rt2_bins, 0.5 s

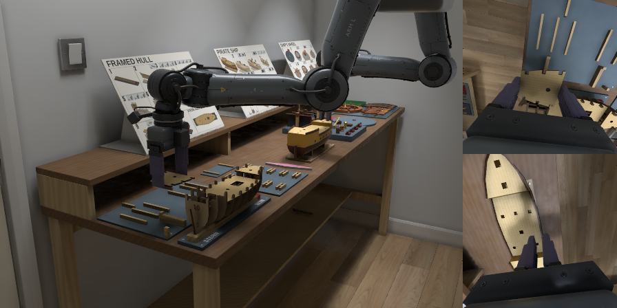R 302 -271 942, 0 1 -100, -100 1 0, 16. L 402 517 935, 1 1 -100, -1 -100 -1, 75. Base. Camera -215 1296 1277, 48 -83 -28, -86 -50 -1

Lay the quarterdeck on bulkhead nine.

0 128 128 128 128 128 128 212 64 124 123 128 128 128 79 128 128 128
